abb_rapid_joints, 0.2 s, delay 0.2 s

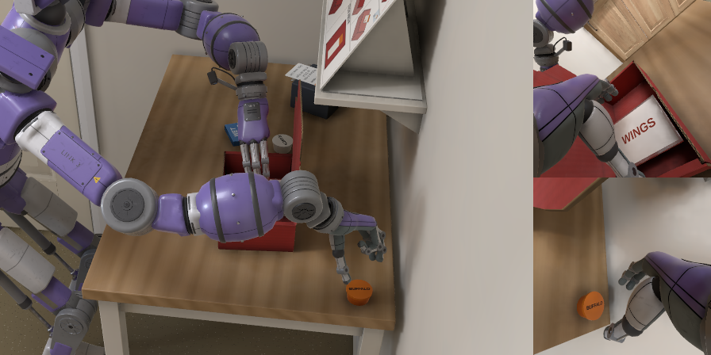R joints 89 29 -39 56 54 -56 -49, 742 -262 867, 35 -30 -89, 65 76 0, 70, tips 15 4 125, 24 89 125, 6 89 125, -10 40 66. L joints 96 34 -70 103 -103 63 157, 509 -3 888, 16 2 -99, -12 99 0, 96, tips 14 23 117, 21 -118 117, 4 -117 119, -13 -119 115. Torso joints 379. Base. Camera 612 -1300 1892, -4 78 -63, 99 9 4
T_ROB_R: MoveAbsJ [89.5,28.7,-39.2,56.0,54.1,-55.7,-49.4], vmax, fine, tool0;
T_ROB_R: g_MoveTo 69.9;
T_ROB_R: Set_thumb [15.0,4.0,124.6];
T_ROB_R: Set_index [23.7,88.8,125.3];
T_ROB_R: Set_middle [6.3,88.9,125.1];
T_ROB_R: Set_ring [-9.8,40.1,66.2];
T_ROB_L: MoveAbsJ [96.4,33.8,-69.7,102.9,-102.8,62.6,156.7], vmax, fine, tool0;
T_ROB_L: g_MoveTo 96.0;
T_ROB_L: Set_thumb [13.9,23.0,116.6];
T_ROB_L: Set_index [20.9,-117.7,116.9];
T_ROB_L: Set_middle [3.7,-117.3,118.6];
T_ROB_L: Set_ring [-12.6,-118.6,114.9];
Set_torso [379.2];
Set_base [0.0,0.0,0.0];

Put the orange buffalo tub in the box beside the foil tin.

T_ROB_R: MoveAbsJ [88.6,28.1,-39.2,54.7,53.9,-53.5,-50.3], vmax, fine, tool0;
T_ROB_R: g_MoveTo 70.1;
T_ROB_R: Set_thumb [15.1,3.4,124.4];
T_ROB_R: Set_index [23.7,88.5,125.3];
T_ROB_R: Set_ring [-9.8,40.2,66.8];
T_ROB_L: MoveAbsJ [95.7,47.6,-66.6,111.1,-98.9,62.5,163.2], vmax, fine, tool0;
T_ROB_L: Set_thumb [15.4,23.7,116.9];
T_ROB_L: Set_index [21.0,-118.4,116.2];
T_ROB_L: Set_middle [3.7,-117.8,118.5];
T_ROB_L: Set_ring [-12.5,-118.6,115.0];
